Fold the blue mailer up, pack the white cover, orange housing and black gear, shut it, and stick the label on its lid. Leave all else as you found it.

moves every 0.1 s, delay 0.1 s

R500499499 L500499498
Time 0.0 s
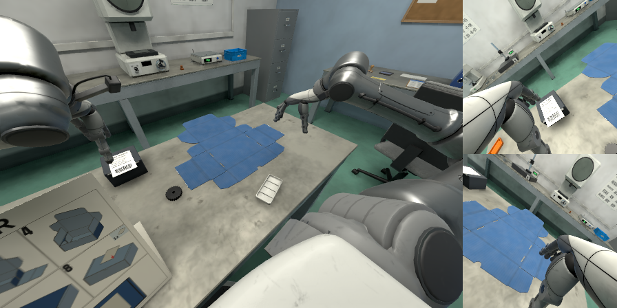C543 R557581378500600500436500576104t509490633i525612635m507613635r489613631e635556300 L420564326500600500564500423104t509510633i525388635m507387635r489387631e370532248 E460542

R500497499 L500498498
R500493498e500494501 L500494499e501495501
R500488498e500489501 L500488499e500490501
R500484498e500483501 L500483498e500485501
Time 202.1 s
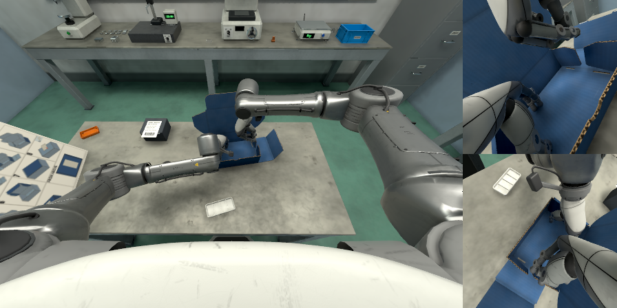C556 R527640365564576510424564488000t520559629i530557636m505542628r489546563e590568328 L489666361500600500478501402066t512491633i526407635m507409634r489456570e403615297 E500556

R512498502499499510500t498502497i495493496m501512503r500498503
R519497503497499516500t494474505i497514501m502527507r500499506
R522497504497500518500t493463506i498518500m501531508r500499506
R522498504497500518500t494466506i499517501r500499506
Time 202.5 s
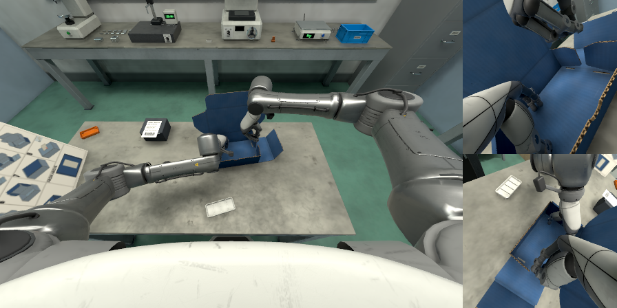C556 R532639365550586508415551486000t519551630i528563636m506557632r489545566e599569325 L489666361500600500478500402066t512491633i526407635m507409634r489456570e403615297 E500556

R522498503497500517500t497481502i498511499m500516502
R521498503497500517500
R521498504497500517500r500500501
R521498504497500517500
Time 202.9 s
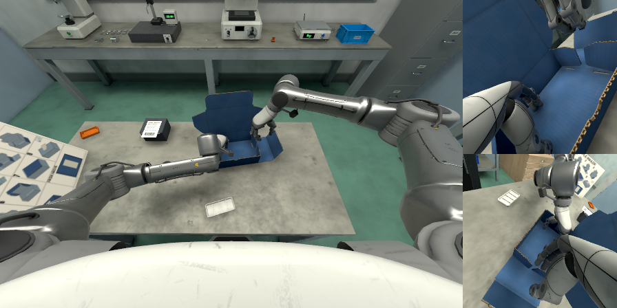C556 R540638367526596505405527484038t514524634i526578635m507578635r489544571e613570316 L489666361500600500478501402066t512491633i526407635m507409634r489456570e403615297 E500556

R521498504497500517500
R521500504497500517500
R522504504496499517500
R522507504496499518500
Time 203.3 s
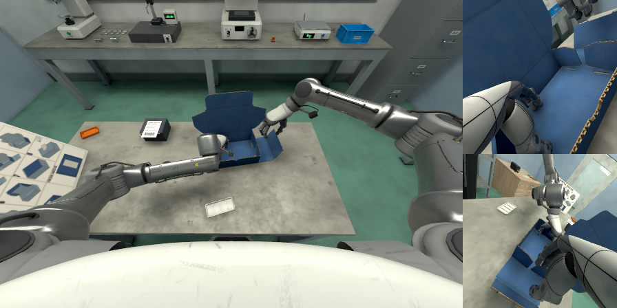C556 R548638368501600501401501483040t514523634i525579635m507579635r489544571e622573308 L489666361500600500478501402066t512491633i526407635m507409634r489456570e403615297 E500556

R523509504497500517500
R523510504497500517500
R522511504496500517500
R518514504497500515500
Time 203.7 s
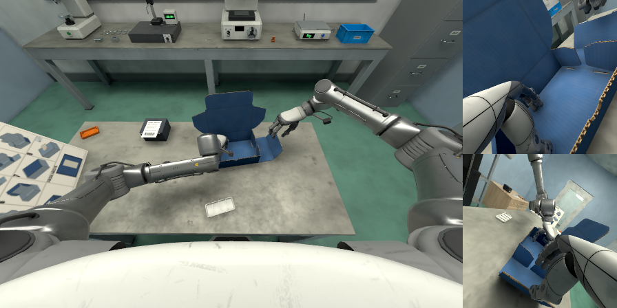C556 R558641370474597496405474483040t514523634i525579635m507579635r489544571e625580302 L489666361500600500478501402066t512491633i526407635m507409634r489456570e403615297 E500556

R510519502498500512500e489517501
R502522501498500509500e487515504
R495523500498500505500
R491522499499500502500
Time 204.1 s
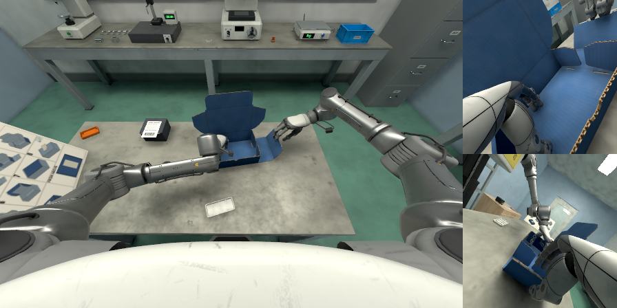C556 R561648370458591494411458485040t514523634i525579635m507579635r489544571e621588301 L489666361500600500478501402066t512491633i526407635m507409634r489456570e403615297 E500556

R491522499500500502500
R493518499
R495509499
R498502500
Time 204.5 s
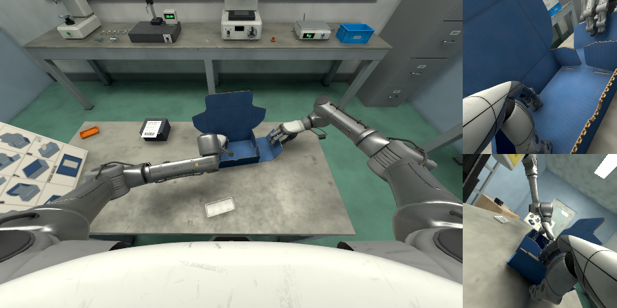C556 R558657370455589493412454485040t514523634i525579635m507579635r489544571e616594302 L489665361500600500478501402066t512491633i526407635m507409634r489456570e403615297 E500556

hold
hold
Rt501505500i500497500m500497500
Rt501507500i500495500m500495500
Rm500495500
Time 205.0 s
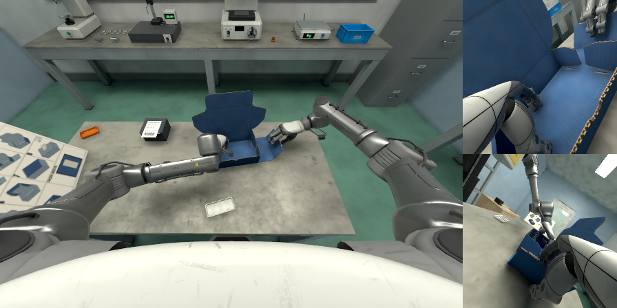C556 R558658370455589493412455485036t514525634i525577635m507578635r489544571e616594302 L489665361500600500478501402066t512491633i526407635m507409634r489456570e403615297 E500556

Rt501505500i500495500m500495500
Rt501504500i500495500m500495500
Rt501504500i500495500m500495500
Rt501504500i500495500m500495500
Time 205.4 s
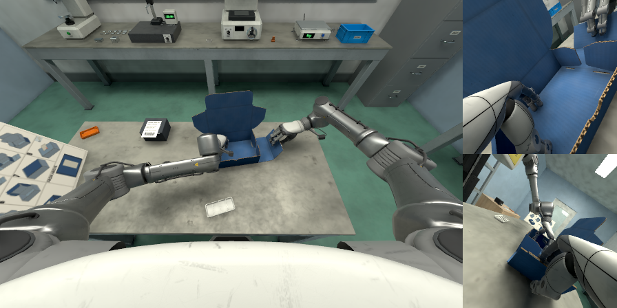C556 R558658370455589493412455485023t515532634i525571635m507571635r489544571e616594302 L489665361500600500478501402066t512491633i526407635m507409634r489456570e403615297 E500556

Rt501504500i500495500m500495500
Rt501504500i500495500m500495500
Rt501504500i500495500m500495500
Rt501504500i500495500m500495500
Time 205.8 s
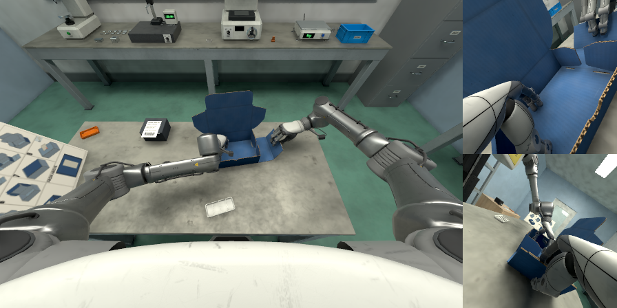C556 R558658370455589493412455485012t516537634i525565636m507565636r489544571e616594302 L489665361500600500478501402066t512491633i526407635m507409634r489456570e403615297 E500556

Rt501504500i500494500m500495500
Rt501504500i500494500m500494500
Rt501504500i500494500m500494500
Rt501504500
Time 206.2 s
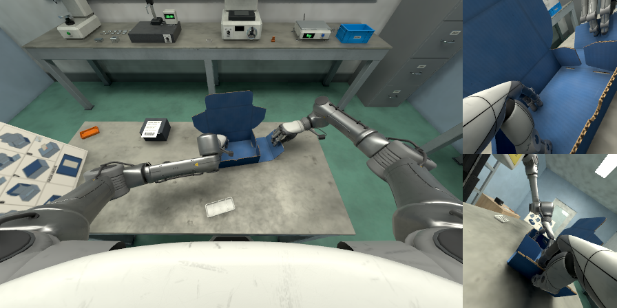C556 R558658370455589493412455485002t517541635i526559636m507559636r489544571e616594302 L489665361500600500478501402066t512491633i526407635m507409634r489456570e403615297 E500556

Rt501515495i498492497m499494496r500500499
Rt504531485i496485493m499487491r500500497
Rt506544473i494479488m498480486
Rt506541474i495478488r500500497
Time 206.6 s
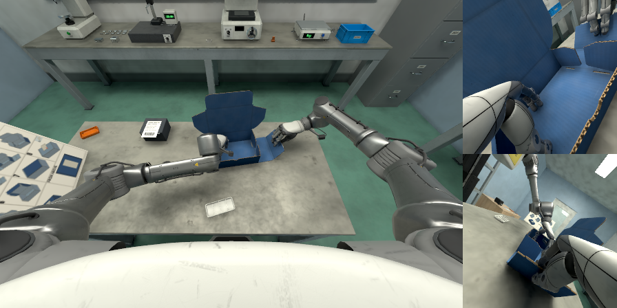C556 R558658370455589493412455485000t517543634i525557636m507557635r489544570e616594302 L489665361500600500478501402066t512491633i526407635m507409634r489456570e403615297 E500556

Rt506542475i494477488m497479488r500500497
Rt506541476r500500497
Rt506541476r500500497
Rt506541475m498479487r500501497
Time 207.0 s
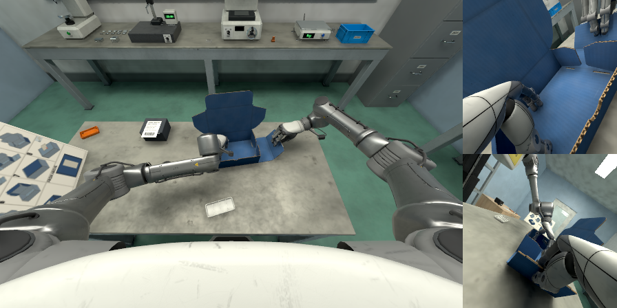C556 R558658370455589493412455485000t518544634i525557635m507557635r489544566e616594302 L489665361500600500478501402066t512491633i526407635m507409634r489456570e403615297 E500556

R498497500500500497500t506541475r500501497
R495491500501500492500t505541475r500501497
R492486499502501487500t505541475
R489484498502501486500t505541475r500501498
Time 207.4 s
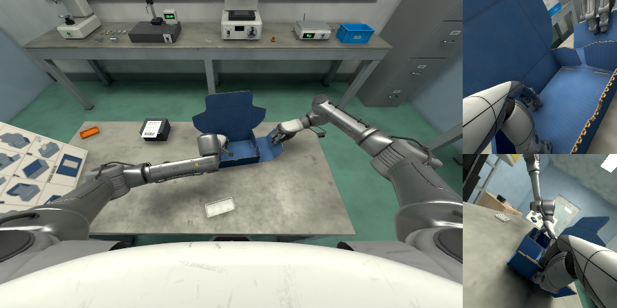C556 R556655369462592494409462484000t518544634i525557635m507557635r489545562e617592302 L489665361500600500478501402066t512491633i526407635m507409634r489456570e403615297 E500556

R488484498503500486500t505541475e510477504
R488484499503500486500t505541475r500502499
R487485498502501486500t505541475
R486486498502501486500t505541476
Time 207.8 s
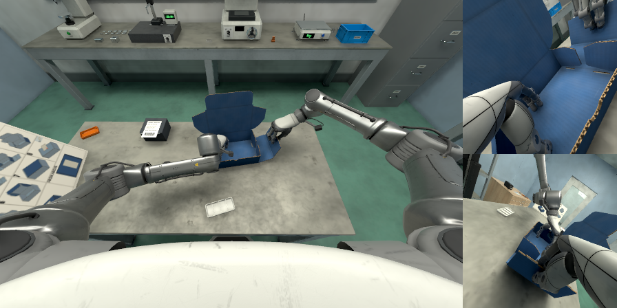C556 R552650369482598498403482483000t518544634i525557635m507557635r489546560e622583303 L489666361500600500478501402066t512491633i526407635m507409634r489456570e403615297 E500556

R485487498503500486500t505541476
R484488498503500486500t505541476
R483489498502500486500t505541475
R483489498502500486500t505541476
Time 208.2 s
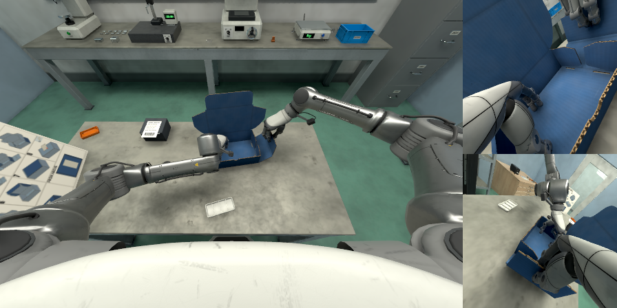C556 R547645368503600501401503483000t518544634i525557635m507557635r489547560e621576307 L489666361500600500478501402066t512491633i526407635m507409634r489456570e403615297 E500556

R483490498503500486500t505541476
R484491498503501486500t505541476
R483492498502501486500t505541476
R482494498502500485500t505541476
